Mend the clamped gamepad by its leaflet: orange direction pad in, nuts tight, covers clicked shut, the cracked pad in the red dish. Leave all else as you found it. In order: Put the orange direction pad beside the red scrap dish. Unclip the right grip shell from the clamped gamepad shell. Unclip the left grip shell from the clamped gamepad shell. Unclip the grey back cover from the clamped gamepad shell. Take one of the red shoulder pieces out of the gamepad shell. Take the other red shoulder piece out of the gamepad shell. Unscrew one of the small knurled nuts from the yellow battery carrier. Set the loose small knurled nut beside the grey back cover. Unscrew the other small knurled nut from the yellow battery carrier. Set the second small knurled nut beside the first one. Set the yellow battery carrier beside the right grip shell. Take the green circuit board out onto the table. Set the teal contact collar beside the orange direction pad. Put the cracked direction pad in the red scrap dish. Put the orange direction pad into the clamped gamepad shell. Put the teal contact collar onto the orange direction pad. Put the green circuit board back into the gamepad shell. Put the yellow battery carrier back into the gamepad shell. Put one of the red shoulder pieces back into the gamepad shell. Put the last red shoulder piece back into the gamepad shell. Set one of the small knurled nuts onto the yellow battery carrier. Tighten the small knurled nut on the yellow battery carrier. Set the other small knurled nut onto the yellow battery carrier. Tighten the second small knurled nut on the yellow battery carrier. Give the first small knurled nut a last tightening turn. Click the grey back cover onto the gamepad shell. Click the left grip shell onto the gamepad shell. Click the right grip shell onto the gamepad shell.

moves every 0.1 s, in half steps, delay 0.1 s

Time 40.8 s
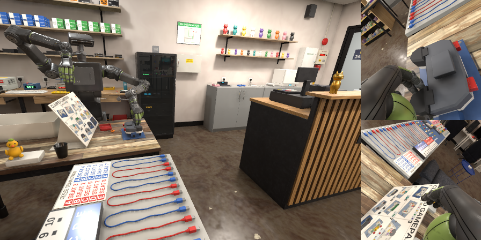C519 R322537531499600500542500409096t515488623i521606624m504606625r487607622l472604602e237471547 L422612550499600501436499577038t514478624i524426625m505426625r490459561l479460555e418555644

Lt504470491i498518496m500517495l500500498
Lt503475493i498515497m499515496r500499497l500500498
Lt503476493m499514496l500499498
Lt503477494i498514497r500499498
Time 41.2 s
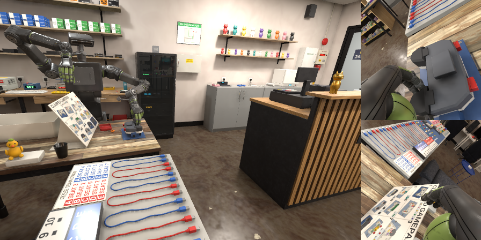C519 R322537531499600500542500409096t515488623i521606624m504606625r487607622l472604602e237471547 L422612550499600501436499577039t515479624i524426625m507426626r490459558l479460552e418555644

L498494501t503473492i499516496m499516495r499499498
L498490501t505464487i498521495m499520493l500499499
L498486501t505461485i498522494m500522492r499499499
L496482501t505460485i497523494
L496478501t505461485r500499500
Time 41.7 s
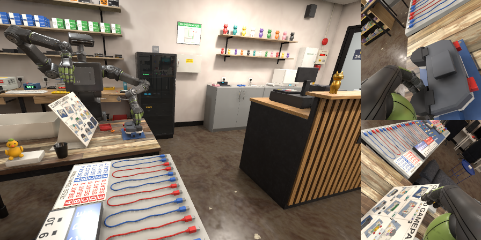C519 R322537531499600500542501409096t515488623i521606624m504606625r487607622l472604602e237471547 L422611550499600502436498577038t515479624i524426625m507426626r490458556l478458551e418555644

L496472501t505462485i498522494
L497476503t504466488i498519495m499519493
L498482501t503474492i499515496m499514495r500499499
L499482498t503478494i498512497m499512496
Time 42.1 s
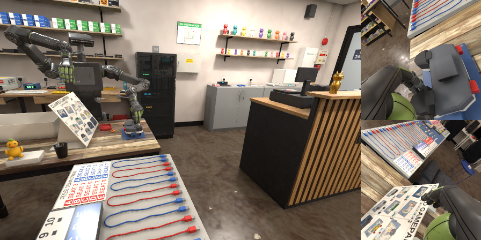C519 R322537532499600500542500409096t515488623i521606624m504606625r487607622l472604602e237471547 L421607550500600501436499577038t515479624i524426625m507426625r490457556l478458551e418554644

L498480501t503479495i499512498
L498484501t502476494
Lt502473492i499514497m499513496
Lt502471492i498515497m499514496
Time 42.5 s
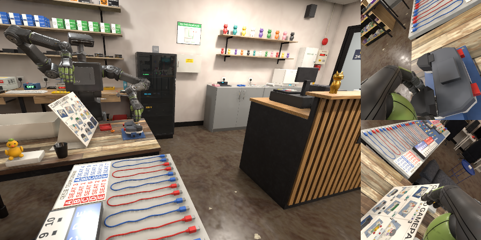C519 R322537531499600500542501409096t515488623i521606624m504606625r487607622l472604602e237471547 L422604550499600501436499577039t516480624i524426626m507427625r490457555l478458550e419553644

Lt502468490i498517496m499515495
L495498504t502465488i498518495m499517494
L479498511500496500500
L458496520500490500500t503466489e501498504
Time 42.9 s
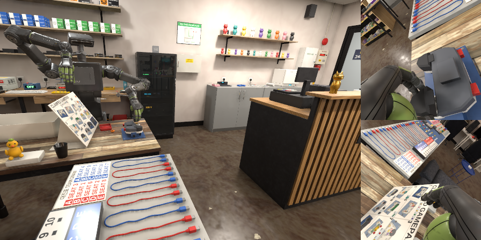C519 R322537531499600500542500409096t515488623i521606624m504606625r487607622l472604602e237471547 L421604550499600501435499576038t515480624i523426625m506427625r490457555l478458550e419553644

L434496531500484500500e500500500
L417498541499480498500t503467489i499517496m500516495
L405500545500478500500
L402500548502476499500t503463487i498519495m500517494
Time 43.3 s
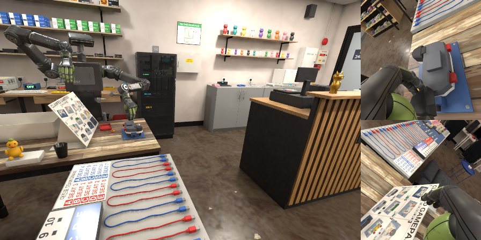C519 R322537531499600500542500409096t515488623i521606624m504606625r487607622l472604602e237471547 L406604557500600501426500568038t515480624i524427625m506427625r490457555l478458550e418553645

L400498549502476499500t504461485i498520494m500519493
L400500547501476502500t504460485
L402504546501476502500t503461486i498520495
L403508545503478501500t503463486e468544443
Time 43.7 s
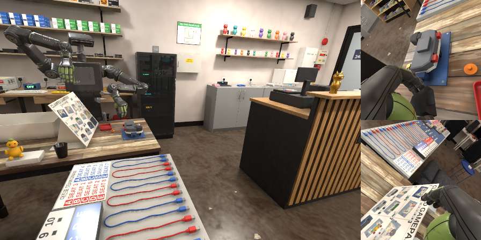C519 R322537531499600500542500409096t515488623i521606624m504606625r487607622l472604602e237471547 L385605567499600501415499553038t515480624i524427625m507427625r490457555l478458550e415561639

L419512536503482501500t503464487i498519495m499518494e486494429
L438516527502486499500t503465488i498518495m499517494e506448418
L451520525502488499500t503467490i498517496m499516495e503436416
L456528526503490501500t503468490e490456427
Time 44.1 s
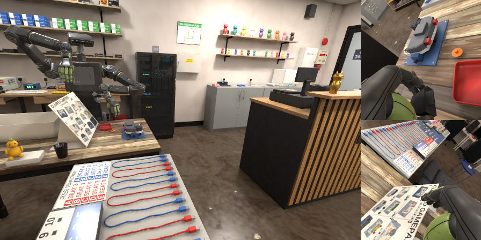C519 R322537531499600500542500409096t515488623i521606624m504606625r487607622l472604602e237471547 L369608574500600501409499542038t515480624i524427625m506427625r490457555l478458550e412562624

L459536522503490501500i498516496e479482439
L468544517502492499500t502472492i498515497m499514496e476510462
L479544511500494500500t502477494i499512497m500511496e480524484
L489540506m500511497
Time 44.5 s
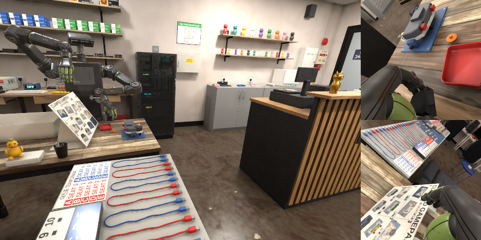C519 R322537531499600500542500409096t515488623i521606624m504606625r487607622l472604602e237471547 L362617578500600502407499536039t515480624i524426625m506427625r490457555l478458550e408557612

L496530501t502476494i499513497m500512496
L498516501t502473493i499514497m499513496
L498504501t501482496i499509498m499509497
Lt500496500i500502500m500502500
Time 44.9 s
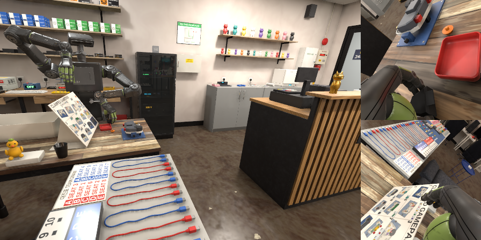C519 R322537531499600500542500409096t515488623i521606624m504606625r487607622l472604602e237471547 L361622578500600502406499535039t515480624i524427625m506427625r490457555l478458550e407561612

Lt500501500i500498500m501498500
Lt500503500i500496500m501496500
Lt500506500i500493500m500493500r500501501l500500501
Lt500511500i500489500m500489500r500502504l500501504
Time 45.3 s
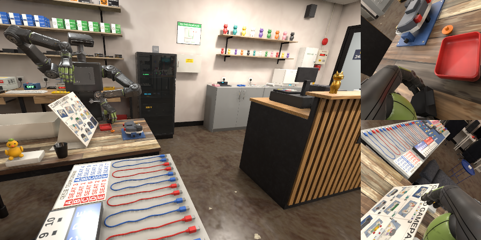C519 R322537531499600500542500409096t515488623i521606624m504606625r487607622l472604602e237471547 L361622578499600502406499535045t515483624i524423625m507424625r490457555l478458550e407561612

Lt500508500i500493500m500493500r500502507l501503504
Lt500504500r500502506l500501504
Lr500500502l500500502
Lr500500502l500500502
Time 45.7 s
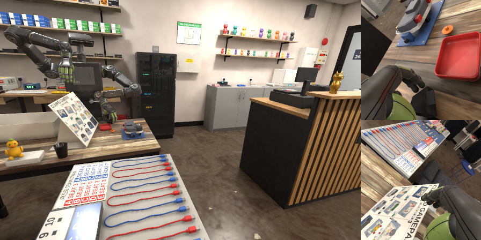C519 R322537531499600500542500409096t515488623i521606624m504606625r487607622l472604602e237471547 L361622578499600502406499535061t515492625i524415625m507416626r490459562l478460555e407561612

Lt500499500r500500502
Ll501500502
Lr500500502
Lr500500502l500500502
hold
L499494503
L499480503l501500501
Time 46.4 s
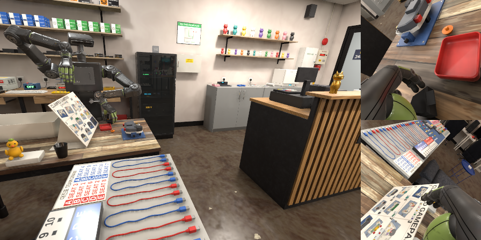C519 R322537531499600500542500409096t515488623i521606624m504606625r487607622l472604602e237471547 L361622578499600502406499535061t515491625i524415625m507416626r490459565l478460558e407561612

L500464500e504482492
L500458500e505468484
L504458499e509456482
L512462492502506499500l500501500e515454493
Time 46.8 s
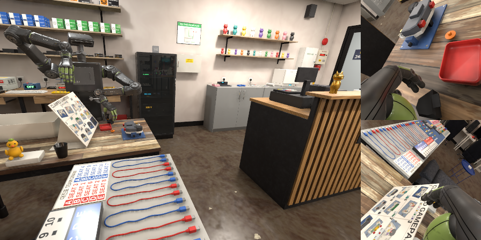C519 R322537531499600500542500409096t515488623i521606624m504606625r487607622l472604602e237471547 L361616578499600501406499535061t515491625i524415625m507416626r490459566l479460559e408557610

L526468478502512499500e523442505
L549474462500518500500e532432525
L566480450500524500500e539434548
L576482443500530500500
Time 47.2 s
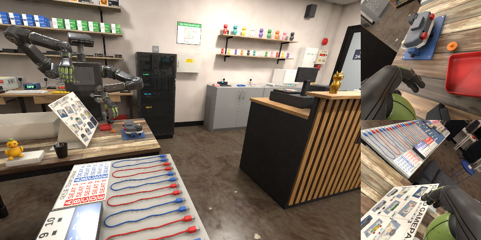C519 R322537531499600500542500409096t515488623i521606624m504606625r487607622l472604602e237471547 L367609573499600502410499543061t515491625i524415625m507416626r490459566l479461559e412545611

L578484438499532498500
L578484438499532498500
L580484437498532501500
L580484437498532501500
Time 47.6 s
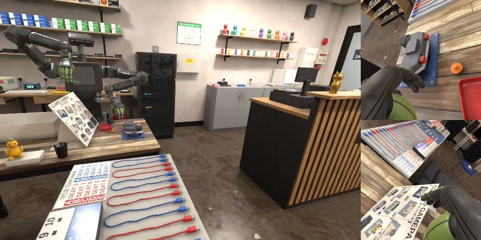C519 R322537531499600500542500409096t515488623i521606624m504606625r487607622l472604602e237471547 L384606560500600502422498562061t515491625i524415625m507416626r490459566l479461559e419535624

L580484437499530498500
L578484438499530498500
L577484436498532501500
L577484436498532501500
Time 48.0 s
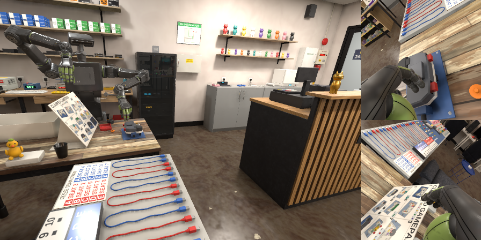C519 R322537531499600500542500409096t515488623i521606624m504606625r487607622l472604602e237471547 L402603547500600502438498578061t515491625i524415625m507416626r490459566l479461559e421532630

L578484438500532500500
L578486438500532500500
L574488439500530500500e490492457
L566496446499526498500
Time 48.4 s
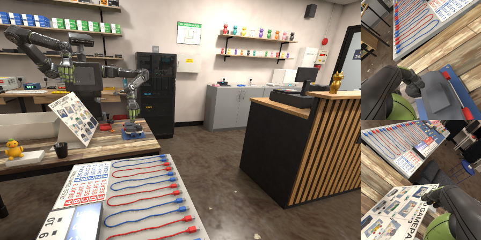C519 R322537531499600500542500409096t515488623i521606624m504606625r487607622l472604602e237471547 L420600533499600502459498591061t515491625i524415625m507416626r490459566l479461559e420530627

L551506457499520498500
L531522473499514498500
L516526486499510498500
L505516496
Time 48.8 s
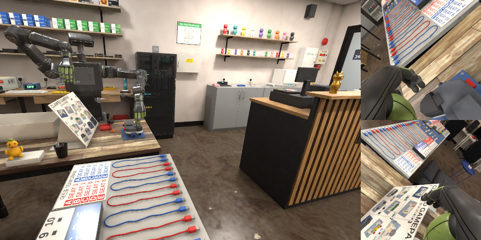C519 R322537531499600500542500409096t515488623i521606624m504606625r487607622l472604602e237471547 L432602523500600502473498596061t515491625i524415625m507416626r490459566l479461559e417532619

hold
hold
hold
L498506501498498501500
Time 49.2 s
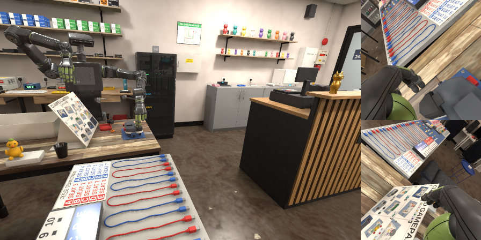C519 R322537531499600500542500409096t515488623i521606624m504606625r487607622l472604602e237471547 L433605523500600501475499597061t515491625i524415625m507416626r490459566l479461559e417534617

L497514499
L496518499
L496516499
L496516501
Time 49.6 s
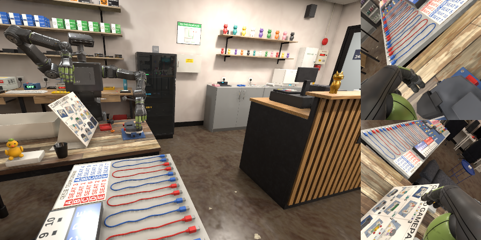C519 R322537531499600500542500409096t515488623i521606624m504606625r487607622l472604602e237471547 L433607522500600501474499597061t515491625i524415625m507416626r490459566l479461559e416535617

L496516501
L496512501
L498504501
L498498501498500501500
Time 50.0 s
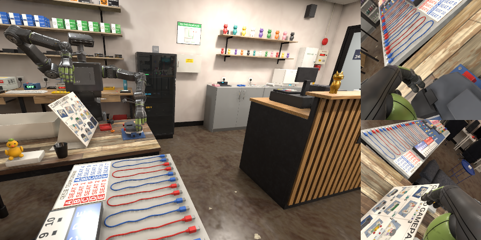C519 R322537531499600500542500409096t515488623i521606624m504606625r487607622l472604602e237471547 L433611523500600501474499597061t515491625i524415625m507416626r490459566l479461559e416537616

hold
hold
Lt500495500i500506500m500506500
Lt500489500i500512500m500512500
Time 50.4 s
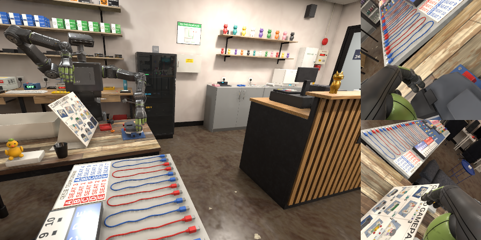C519 R322537531499600500542500409096t515488623i521606624m504606625r487607622l472604602e237471547 L433612522499600500474500597060t515491625i524415625m507416626r490459566l479461559e416538616

Lt500489500i500512500m500512500
Lt500489500i500507500m500506500
Lt500497500i499500500m500505500
Lt501492498i499505499m499505498
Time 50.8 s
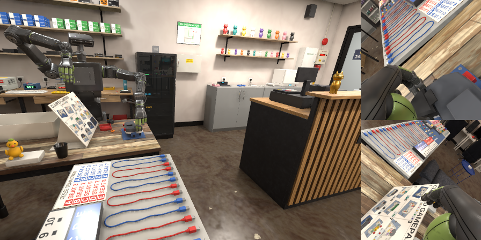C519 R322537531499600500542500409096t515488623i521606624m504606625r487607622l472604602e237471547 L433611522499600500474500597040t515481625i524424626m507427626r490459566l479461559e416538616

Lt503473492i498516497m499514495r500500498l500499498
Lt505457482i497525493m499522491r500500497l501500497
Lt506453479i497527492m499523490l501499497
Lt506452478i497529491m499525490r500500497l501499497
Lt506454479i497528491m499524490r500500497
Lt505459483i498525493m499522491l500500498
